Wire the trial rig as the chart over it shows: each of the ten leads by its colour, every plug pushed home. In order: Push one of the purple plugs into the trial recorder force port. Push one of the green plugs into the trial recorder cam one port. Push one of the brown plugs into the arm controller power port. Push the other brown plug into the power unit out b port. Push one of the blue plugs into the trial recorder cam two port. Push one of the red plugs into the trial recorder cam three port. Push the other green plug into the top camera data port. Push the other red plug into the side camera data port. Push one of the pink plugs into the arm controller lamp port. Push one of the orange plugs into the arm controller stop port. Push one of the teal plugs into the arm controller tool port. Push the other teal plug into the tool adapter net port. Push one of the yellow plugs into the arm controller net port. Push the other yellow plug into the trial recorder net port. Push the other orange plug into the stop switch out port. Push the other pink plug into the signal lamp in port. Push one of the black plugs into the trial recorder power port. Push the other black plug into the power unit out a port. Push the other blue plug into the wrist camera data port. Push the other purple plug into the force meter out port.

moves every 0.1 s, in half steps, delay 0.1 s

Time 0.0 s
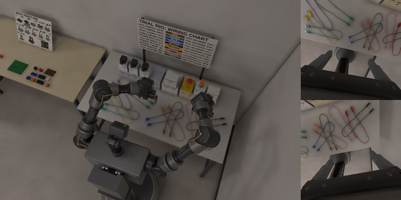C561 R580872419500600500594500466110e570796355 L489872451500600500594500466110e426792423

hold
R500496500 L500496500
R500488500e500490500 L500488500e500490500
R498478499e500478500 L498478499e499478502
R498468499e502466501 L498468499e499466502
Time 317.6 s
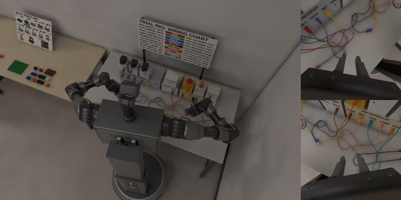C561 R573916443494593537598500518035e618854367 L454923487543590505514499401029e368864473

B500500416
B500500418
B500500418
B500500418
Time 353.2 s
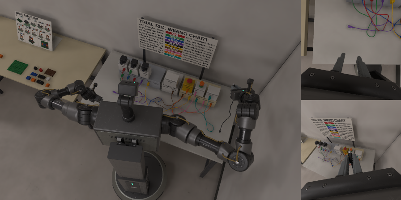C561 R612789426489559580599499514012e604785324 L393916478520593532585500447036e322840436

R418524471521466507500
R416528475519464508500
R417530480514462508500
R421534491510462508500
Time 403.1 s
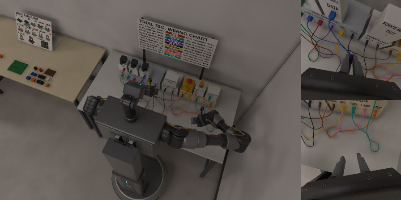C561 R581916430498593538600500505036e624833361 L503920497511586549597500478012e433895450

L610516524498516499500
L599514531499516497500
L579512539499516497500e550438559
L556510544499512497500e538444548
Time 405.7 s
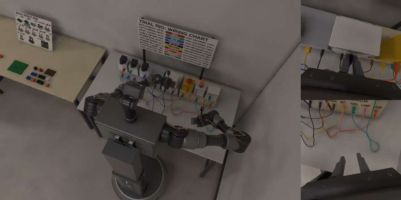C561 R580915429498593538600500505036e624833361 L534925517518587546593500463012e453871471

hold
L501500507
L497500501504498497514
L497500501503498499509
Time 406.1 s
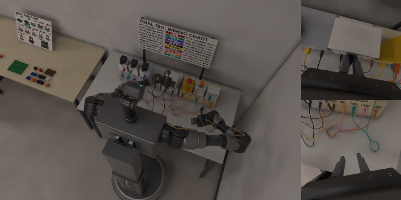C561 R580915429498593538600500505036e624833361 L534925518518587545593500463012e453870471

hold
hold
hold
L498500499
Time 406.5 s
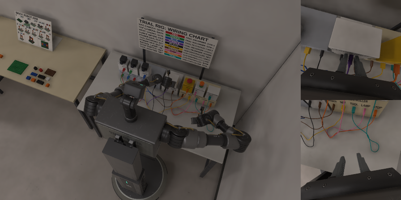C561 R581916430498593538600500505036e625833361 L534925518518587546593500464021e452871471

hold
L498500495
L497498489
L496498491500500500479
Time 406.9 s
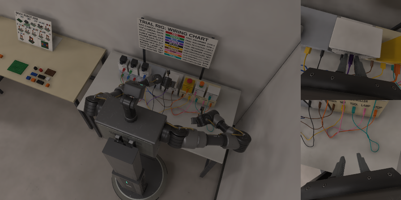C561 R581916430498593537600500505036e625833361 L534925518518587547593500464021e452871471

hold
hold
hold
hold
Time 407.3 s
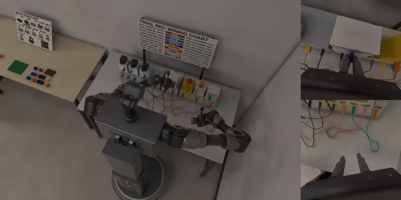C561 R581916430498593538600500505036e624833361 L533925516518587547593500464012e452872471

hold
L501502503
L502502508
L506500515
L507500520
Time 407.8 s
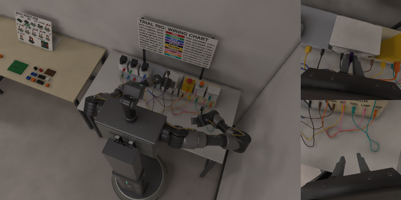C561 R580915429498593538600500505036e624833361 L533925516518587546593500463012e452872471

L505500523
L505500523504500497500
hold
hold
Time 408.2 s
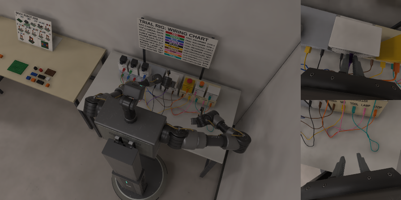C561 R580915429498593538600500505036e624833361 L534925517518587545593500463012e453871471

hold
L499500506
L496500498
L496500495
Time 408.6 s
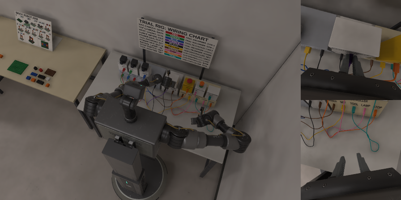C561 R581916430498593538600500505036e625833361 L534925517518587546593500463012e452872471

hold
hold
L496500498500500500514
L496500498499500502513
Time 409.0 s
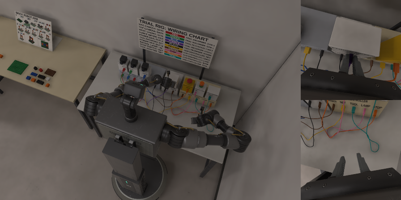C561 R581916430498593537600500505036e625833361 L534925517519586547593500463012e451872471

hold
hold
L498496495
L497484485
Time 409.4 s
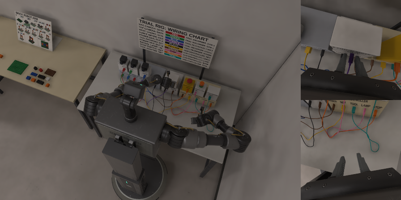C561 R580916430498593538600500505036e624833361 L533925517518587547593500463025e451872471

L492470473
L485456460
L474450456501500498511
L444464478510506494500e447542485
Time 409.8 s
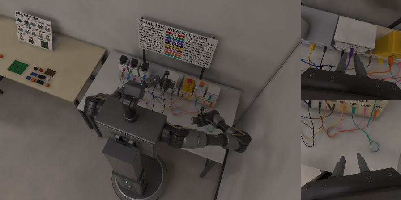C561 R581916430498593537600500505036e625833361 L531918511519587547593500463025e450876468

L409486507520512493500
L390500522523516492500
L386502517519516490500
L385502510516516491500
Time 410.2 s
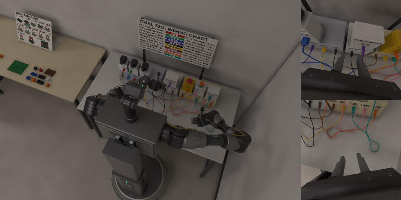C561 R581916430498593538600500505036e625833361 L513915511528579555589500455036e432884468

L389500503513516493500e345480529
L389500499509516496500e349470522
L388502496506516497500e354466509
L387504495503514499500e361464495
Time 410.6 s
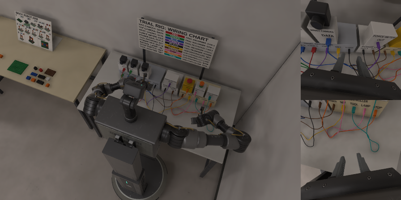C561 R581916430498593538600500505036e625833361 L491915512537572558584500446036e401881474

L386502492500514500500e369460485
L388500484496514503500e379454484
L390502476493512505500
L390502472489512508500
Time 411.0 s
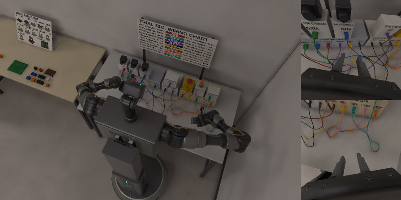C561 R580916430498593537600500506036e625833361 L464915509542574553578500437036e368871471

L387504468484512512500
L388504464482510515500
L389504458481510519500
L390504451478510520500
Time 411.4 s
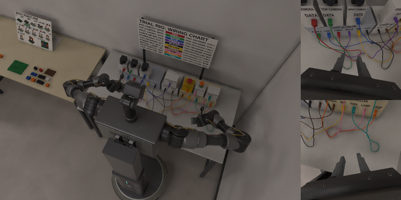C561 R580916430498593538600500505036e625833361 L442916502538583541572500431036e351857468

L394502451477508522500
L415502460480506521500
L440502472484504516500
L469502485491502509500
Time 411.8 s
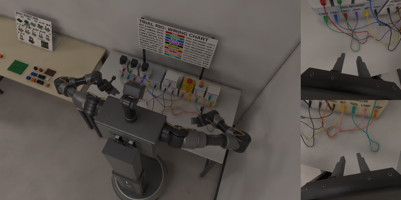C561 R580916430498593538600500505036e624833361 L425916494530591529569500428036e344848467

L489502496
hold
hold
hold
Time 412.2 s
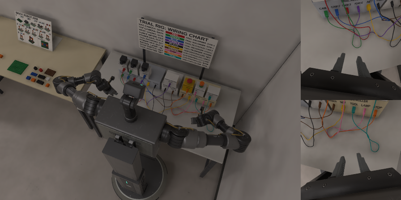C561 R580916430498593538600500505036e625833361 L422916493528593526569500427036e343845466

hold
hold
hold
hold
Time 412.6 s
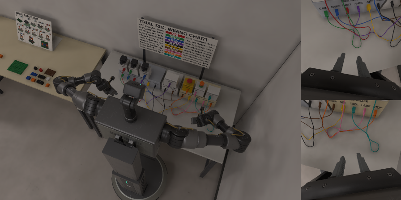C561 R581916430498593538600500505036e625833361 L422916493528593526569500427036e343845466

hold
hold
hold
hold
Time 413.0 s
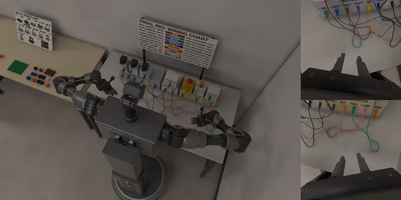C561 R581916430498593538600500505036e625833361 L422916493528593526569500427036e343845466

done
